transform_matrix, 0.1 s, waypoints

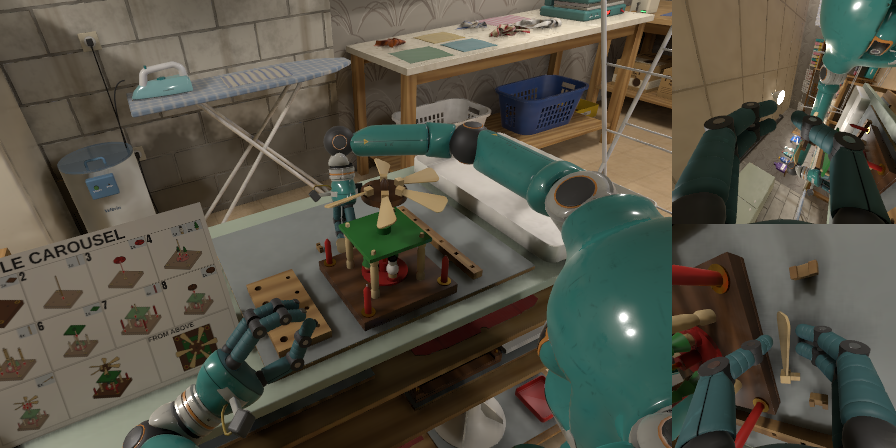R 548 -369 38, -10 34 -94, 48 -81 -34, 25, tips 0 -21 145, 12 21 146, -12 21 147. L 498 107 253, -66 -62 42, -39 -19 -90, 15, tips 0 17 146, 12 -16 146, -12 -16 146. Base. Camera 324 489 671, 23 -80 -55, -97 -23 -8
right matrix: 0.871 0.481 -0.104 0.548 0.485 -0.807 0.337 -0.369 0.078 -0.344 -0.936 0.038; gripper: 0.025; thumb: 0.000 -0.021 0.145; index: 0.012 0.021 0.146; middle: -0.012 0.021 0.147
left matrix: -0.640 -0.391 -0.661 0.498 0.760 -0.194 -0.621 0.107 0.115 -0.900 0.421 0.253; gripper: 0.015; thumb: 0.000 0.017 0.146; index: 0.012 -0.016 0.146; middle: -0.012 -0.016 0.146
base: 0.000 0.000 0.000

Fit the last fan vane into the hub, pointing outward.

right matrix: 0.871 0.480 -0.108 0.548 0.487 -0.808 0.333 -0.369 0.073 -0.342 -0.937 0.037; gripper: 0.016; thumb: 0.000 -0.018 0.145; index: 0.012 0.016 0.146; middle: -0.012 0.016 0.147
left matrix: -0.640 -0.389 -0.662 0.498 0.760 -0.193 -0.621 0.107 0.114 -0.901 0.419 0.253; thumb: 0.000 0.016 0.144; index: 0.012 -0.016 0.147
base: 0.001 0.001 0.000
